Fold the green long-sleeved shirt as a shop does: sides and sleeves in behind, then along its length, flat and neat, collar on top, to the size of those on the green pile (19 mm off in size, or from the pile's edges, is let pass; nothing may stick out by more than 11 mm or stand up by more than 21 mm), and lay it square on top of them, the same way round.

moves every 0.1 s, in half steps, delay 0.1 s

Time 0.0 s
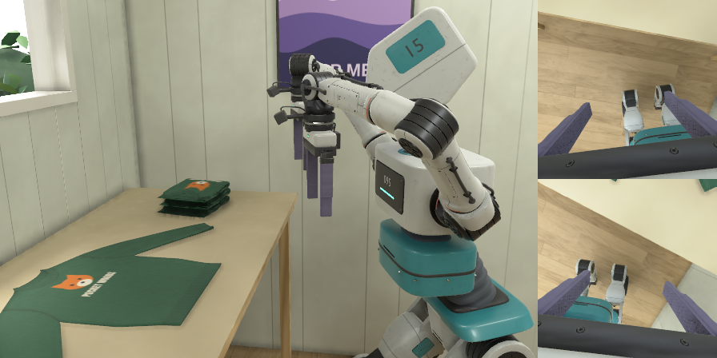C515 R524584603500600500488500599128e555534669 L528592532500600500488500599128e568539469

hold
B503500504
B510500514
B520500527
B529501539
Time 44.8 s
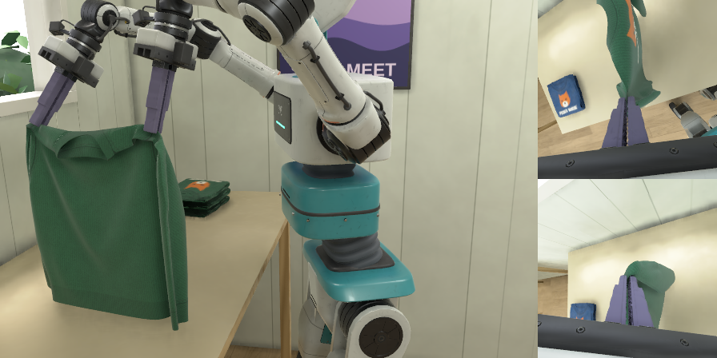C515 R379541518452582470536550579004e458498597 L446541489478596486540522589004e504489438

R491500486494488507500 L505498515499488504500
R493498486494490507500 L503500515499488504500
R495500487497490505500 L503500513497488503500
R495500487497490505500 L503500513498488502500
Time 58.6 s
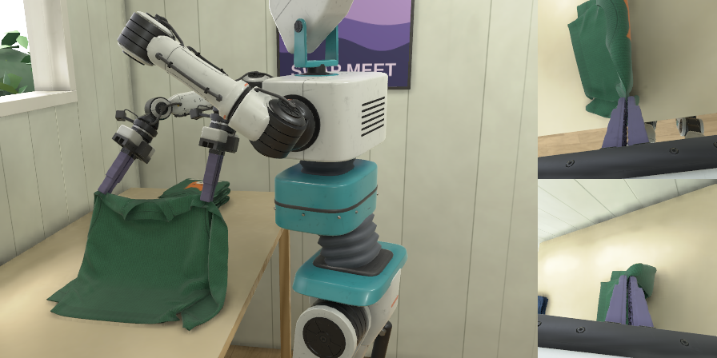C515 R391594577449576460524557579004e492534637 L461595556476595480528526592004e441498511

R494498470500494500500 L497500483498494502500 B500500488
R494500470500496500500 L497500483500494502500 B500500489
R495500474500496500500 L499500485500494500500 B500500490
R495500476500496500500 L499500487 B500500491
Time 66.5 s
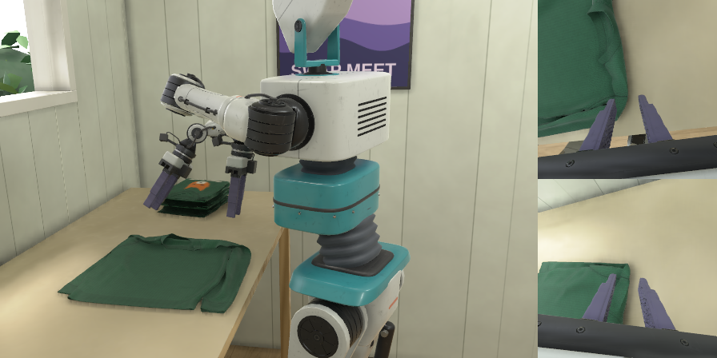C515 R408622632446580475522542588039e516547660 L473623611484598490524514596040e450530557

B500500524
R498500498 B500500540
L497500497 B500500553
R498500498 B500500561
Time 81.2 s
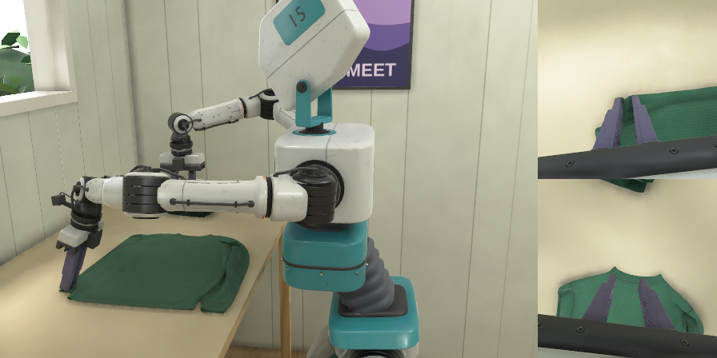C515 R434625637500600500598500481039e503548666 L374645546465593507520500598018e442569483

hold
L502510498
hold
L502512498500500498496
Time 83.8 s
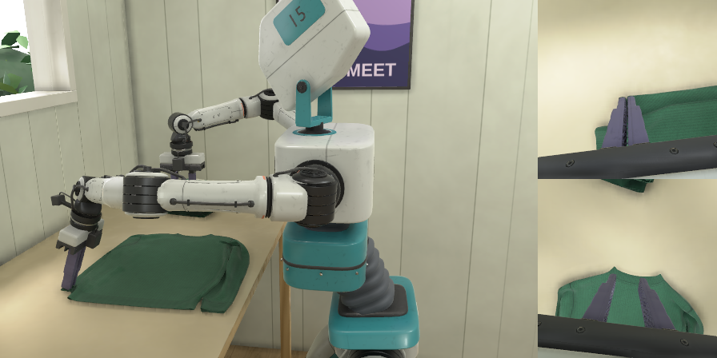C515 R434625637500600500598500481039e503548666 L374645546466594507519500598004e442569484

L490498498501506504500
L486496499501508506500
L484492501503508507500
L481488502503508507500
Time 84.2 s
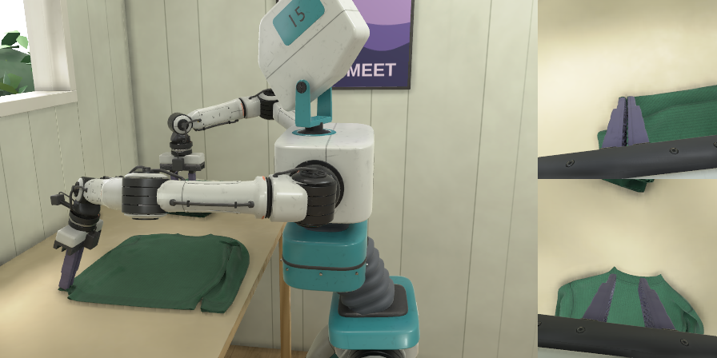C515 R434626637500600500598500481039e503548666 L372645546463593509523500597004e442569482

L479488504503508507500
L474488507501510513500
L467488509503512517500
L461488512504514519500
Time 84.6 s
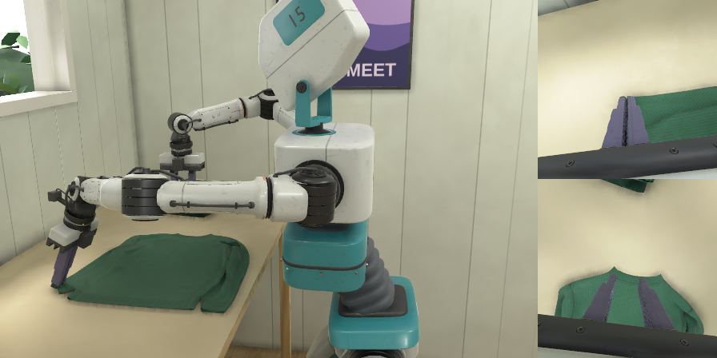C515 R434625637500600500598500481039e503548666 L367642547458590513530500595004e443569481

L456488515504516521500
L453488519504516521500
L453486520506514522500
L453484520506514522500e498508508
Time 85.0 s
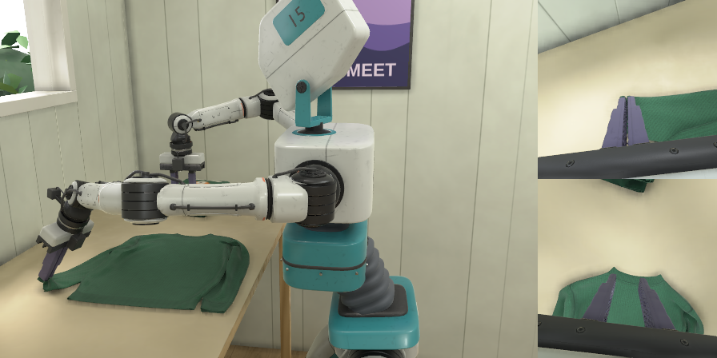C515 R434625637500600500598500481039e503548666 L357640550447582521540503591004e442571481

L457484521504516521500e497506512
L465482521504516521500
L471482520504516519500
L478476518499516516500
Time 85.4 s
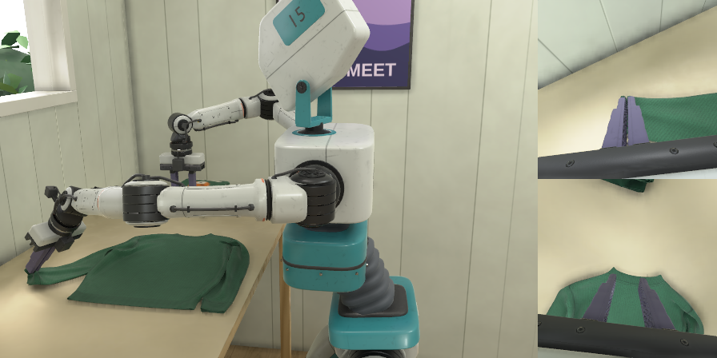C515 R434626637500600500598500481039e503548666 L348636555437572530550507586004e442573483

L484474517495514513500
L488468520493514513500
L490464520493516513500
L491458523493516513500
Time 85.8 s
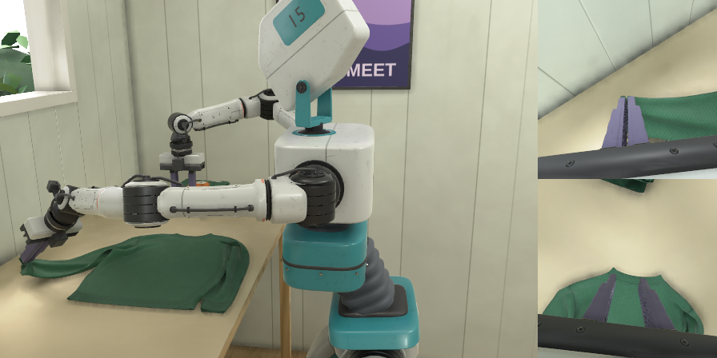C515 R434625637500600500598500481039e503548666 L344630559434566536558516580004e442573484

L491454525493516513500
L493450525491516512500
L495446525493516513500e499478512
L496442528493514513500
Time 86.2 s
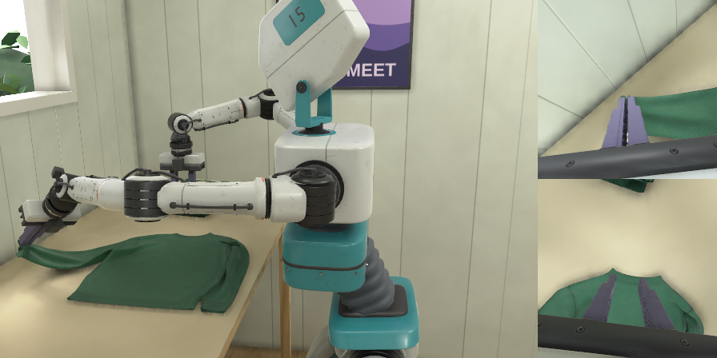C515 R434626637500600500598500481039e503548666 L342620564432562540566526571004e442571486

L498438528493516513500
L500436529493516513500
L503440525494514511500
L503464517
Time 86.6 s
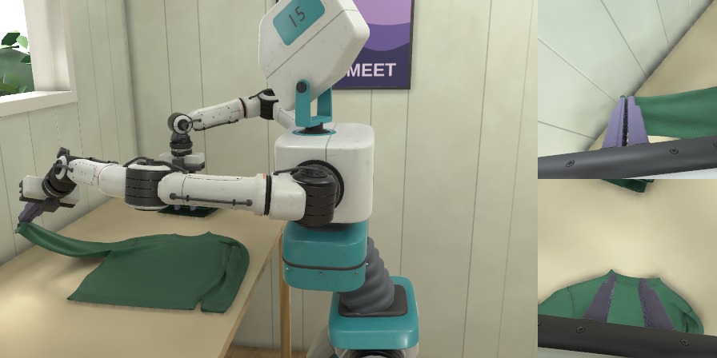C515 R434626637500600500598500481039e503548666 L341606571432557545571536561003e443566489

L501488506498502502500
L498498500500502502500
hold
hold
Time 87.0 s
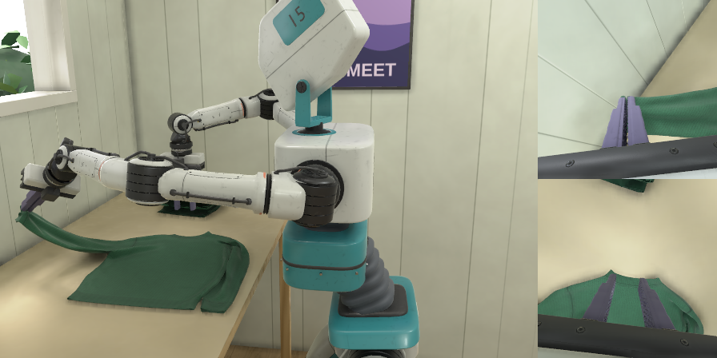C515 R434626637500600500598500481039e503548666 L342601573432556547572540557003e443564490

hold
hold
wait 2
L520492494493510496500
L539482488485520493500
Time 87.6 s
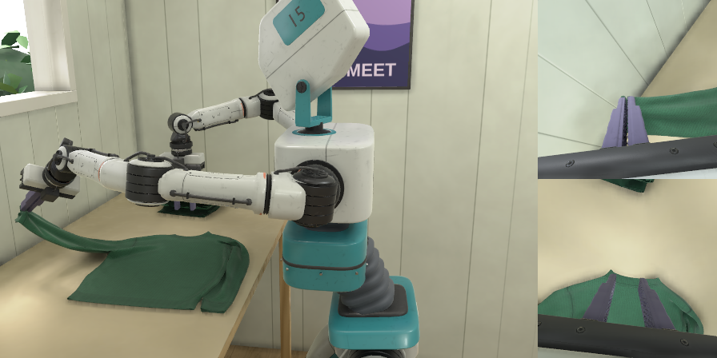C515 R434626637500600500598500481039e503548666 L342602573432557547573540556003e443564490

L548478486482524490500
L548484486482524490500
L548488486484526490500e501478486
L548488486484526490500
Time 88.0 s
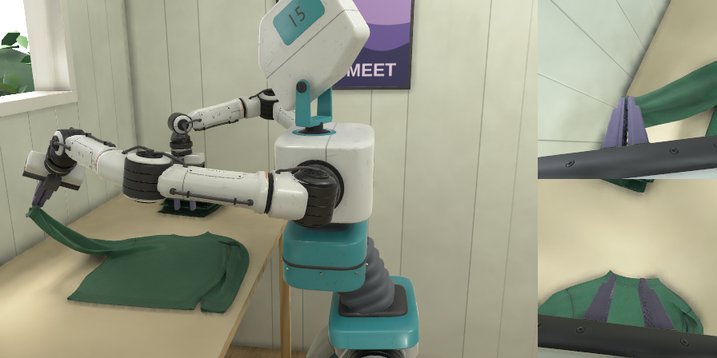C515 R434626637500600500598500481039e503548666 L352597569445567550583541537003e443561484

L548488486484524490500
L548494484482524490500
L548496484482526490500
L548498484484524490500
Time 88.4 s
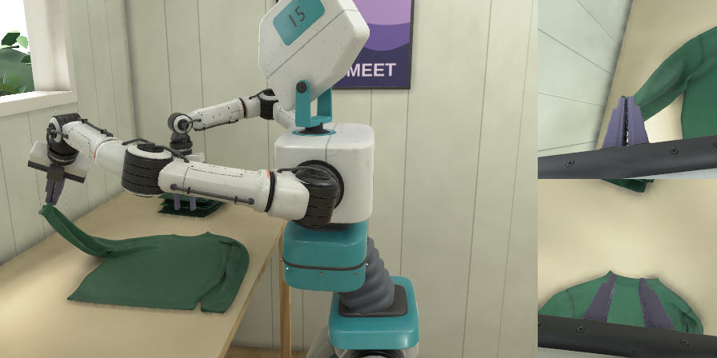C515 R434626637500600500598500481039e503548666 L363595566460577550591538515003e444557482

L548500484483524492500
L549502482483524492500
L548502484485524493500
L548504484485526493500e505486495
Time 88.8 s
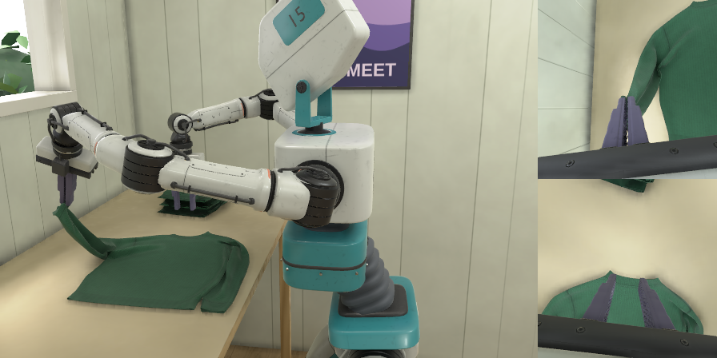C515 R434626637500600500598500481039e503548666 L374595562473585546594533493003e445555480

L550510484487526493500
L551514482487526495500
L551516482487526495500
L551516482489526494500
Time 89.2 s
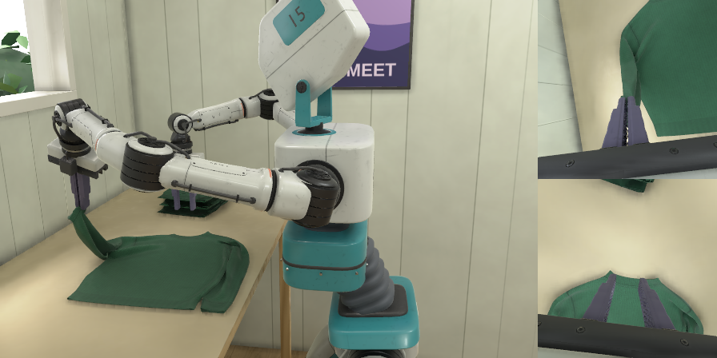C515 R434626637500600500598500481039e503548666 L385598558485590541592528471003e445554478

L550520484489526494500
L550522484487526495500
L548522484487526495500
L547522483489526496500
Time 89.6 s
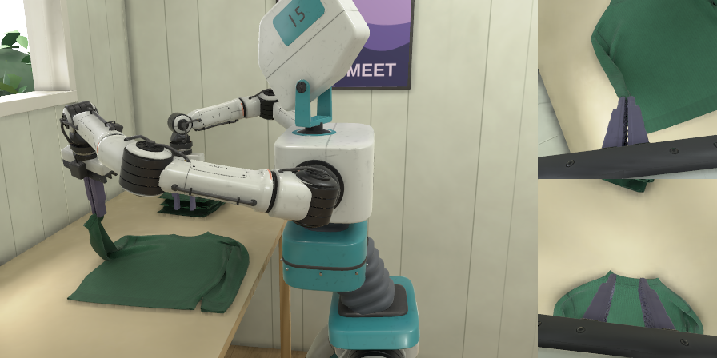C515 R434626637500600500598500481039e503548666 L396602555496594535585522452003e445555475

L545526483492526498500e501502484
L544528485496526501500
L544530487500526502500
L542536486500526502500
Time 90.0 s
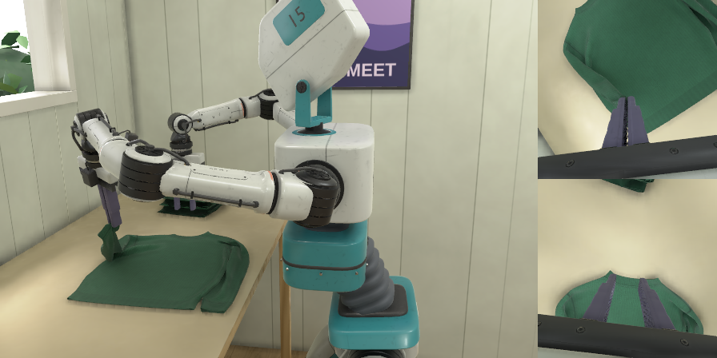C515 R434626637500600500598500481039e503548666 L407608551502595530573519434003e446556471

L540538486500526502500
L540540486500526502500
L535540487500526502500
L531540488500524502500
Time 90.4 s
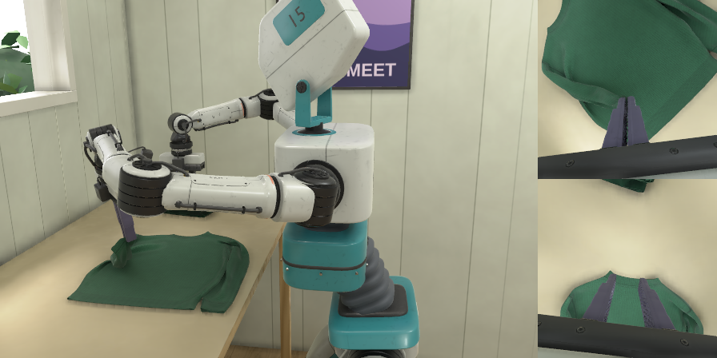C515 R434626637500600500598500481039e503548666 L416617548506596529558520421003e447561464

L528540492503518503500e505518478
L526538491506512501500e508518471
L524538491508508500500e508522473
L522538492508508500500e510520472
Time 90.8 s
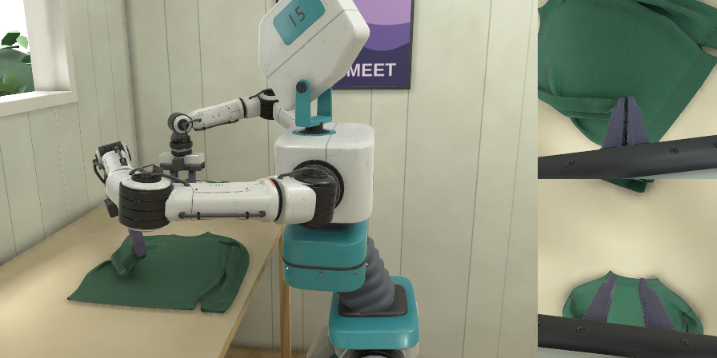C515 R434625637500600500598500481039e503548666 L422625546508595531548523415003e448565458

L520538494506510499500e509520475
L520538494506510499500e509524477
L516538493508508500500
L513536495508508500500
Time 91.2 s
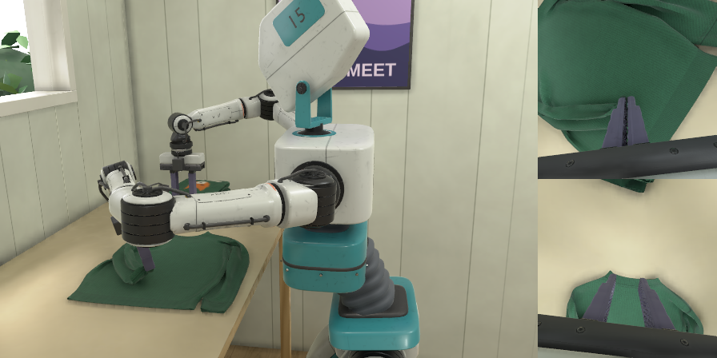C515 R434626637500600500598500481039e503549666 L426634545511593536542528414003e450570453

L507522497
hold
hold
hold
hold
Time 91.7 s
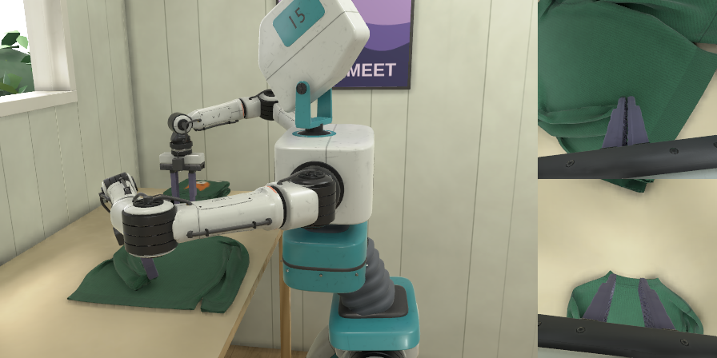C515 R434625637500600500598500481039e503549666 L428638544512592538540531413003e451574450

R478508489500500500495 L500500500
R455518480500500500491
R448522476
R452522477500500500486
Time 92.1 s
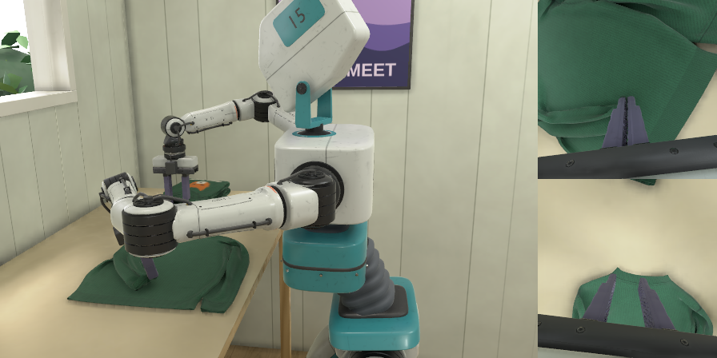C515 R428628634501600500598499481034e498550663 L427638544512592538540531414003e451574451

R457522481
R463522482500500502495
R467522483
R471524483502500502497
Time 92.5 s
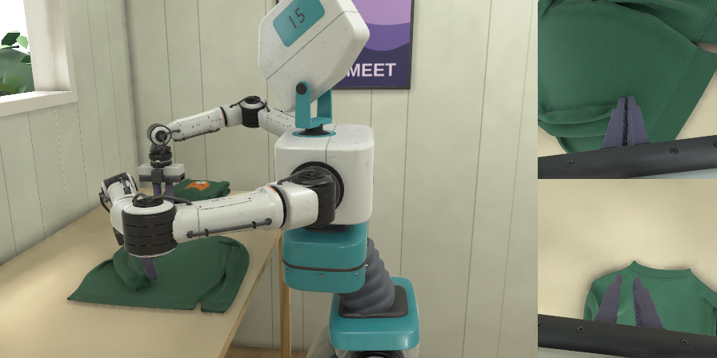C515 R419633630501600500598499481020e489553656 L427638544512592538540531413003e451574451

R475526484
R479524485500500500497
R481526486e481512482
R484528488e481508482
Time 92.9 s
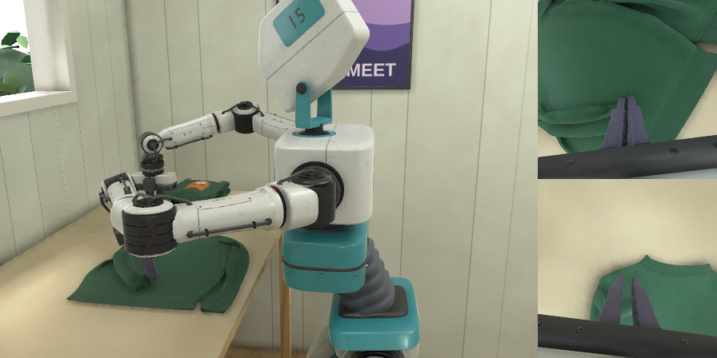C515 R413639627501600500598499481014e483556651 L427638544512592538540531414003e451574451

R488528489
R490526490
R495516495
R498506500500500500497
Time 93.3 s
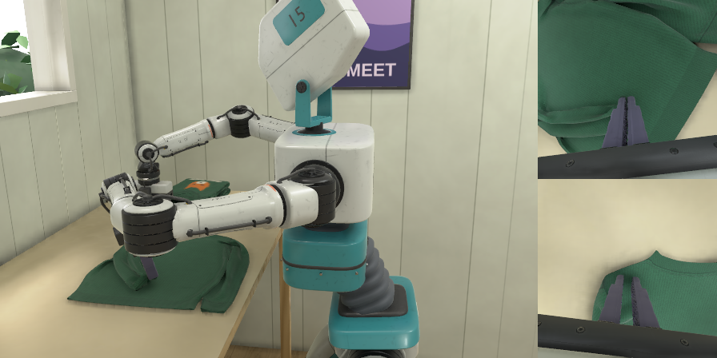C515 R411645624501600500598499481014e480559647 L427638544512592538540531414003e451573451

R500500500
hold
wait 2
R500502502
R500508502500500502500
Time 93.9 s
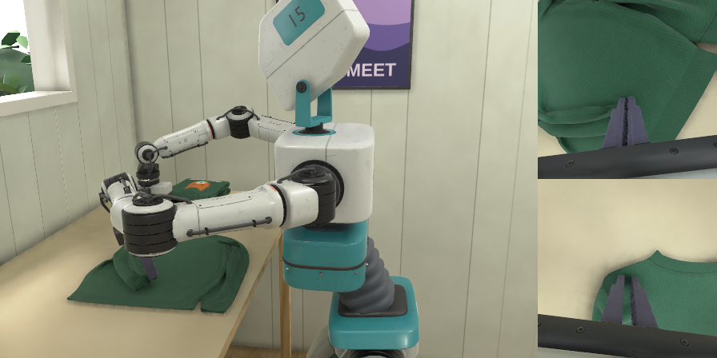C515 R410645624501600500598499481011e479559647 L427638544512592538540531414003e451573451

R500508500
R500506500
hold
hold
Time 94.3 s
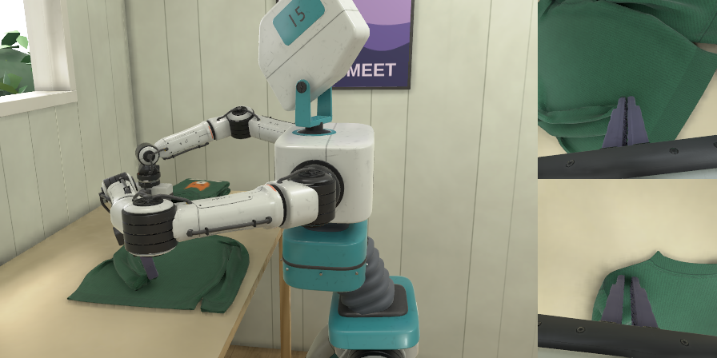C515 R410646624500600500598500481011e480560648 L427638544512592538540531414003e451573451

R500502500
R500504500
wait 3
R502504502
R501504506
R500504510
R501504515
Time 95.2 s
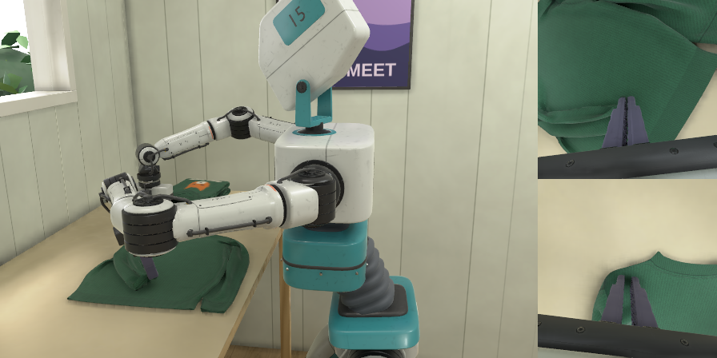C515 R410646624500600500598500481011e480560648 L428638544512592538540531414003e451573451

R501504516
R500504518
R500504520
R501504516
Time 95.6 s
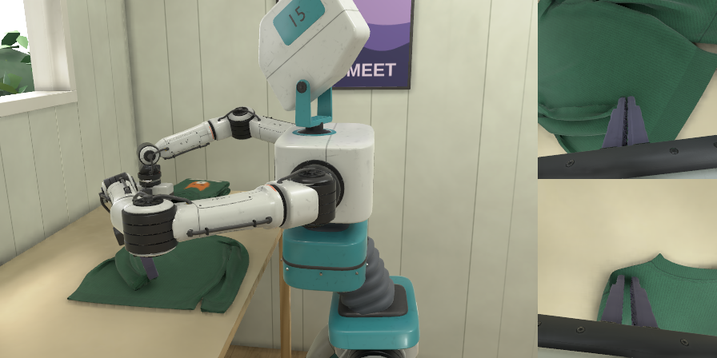C515 R410646627500600500598500481011e480560649 L428638544512592538540531414003e451573451

hold
R501504504
hold
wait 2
L507492497497498505500
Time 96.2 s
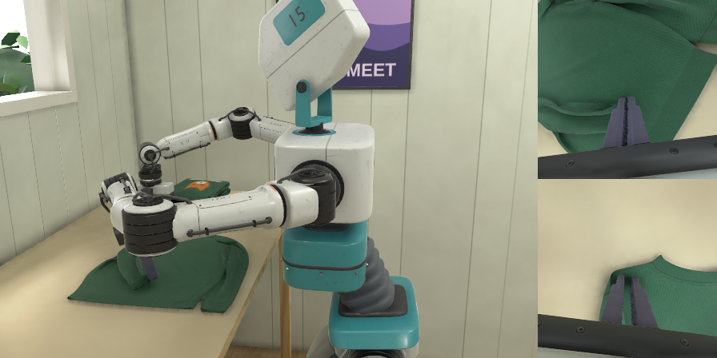C515 R410646629500600500598500481011e481561650 L428638544512592538540531414003e451573451

L511486496496494511500
R501504504 L513486497493492515500
L511490496493492513500
L507492497493492513500
